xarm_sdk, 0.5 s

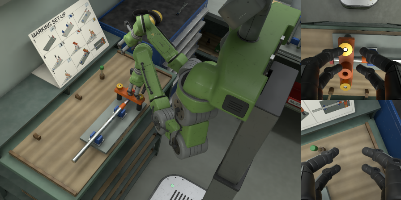R 626 -264 197, 44 -15 -88, -31 -95 1, 41, tips 19 -29 147, 18 28 147, -18 29 146, -18 -29 146. L 427 -60 157, 4 -1 -100, -1 100 -1, 29, tips 19 23 147, 18 -21 146, -18 -24 147, -18 19 146. Base. Camera -74 878 1315, 28 -60 -75, -86 -51 10
right.set_servo_cartesian([626.2, -263.9, 196.8, 179.5, -27.9, -18.1])
right.set_gripper_position(278)
right.move_thumb(18.8, -28.8, 146.9)
right.move_index(18.4, 28.4, 146.7)
right.move_middle(-18.4, 29.0, 146.4)
right.move_ring(-18.4, -28.8, 146.4)
left.set_servo_cartesian([427.2, -60.3, 156.9, -179.3, 2.2, -179.3])
left.set_gripper_position(193)
left.move_thumb(19.2, 23.1, 147.3)
left.move_index(18.4, -21.5, 146.4)
left.move_middle(-18.4, -24.2, 146.8)
left.move_ring(-18.4, 18.9, 146.3)
base.move(0.0, 0.0, 0.0)

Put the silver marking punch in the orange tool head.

right.set_servo_cartesian([709.5, -173.6, 150.9, 179.8, -27.4, -16.4])
right.set_gripper_position(288)
right.move_thumb(18.8, -29.2, 147.0)
right.move_index(18.4, 29.1, 146.9)
right.move_middle(-18.4, 29.8, 146.5)
right.move_ring(-18.4, -29.6, 146.6)
left.set_servo_cartesian([507.9, 51.5, 189.2, -185.9, 15.0, -211.9])
left.set_gripper_position(159)
left.move_thumb(18.0, 20.1, 146.9)
left.move_index(18.4, -19.5, 146.4)
left.move_middle(-18.4, -19.3, 146.3)
left.move_ring(-18.4, 19.5, 146.1)
base.move(0.0, -0.2, 0.0)
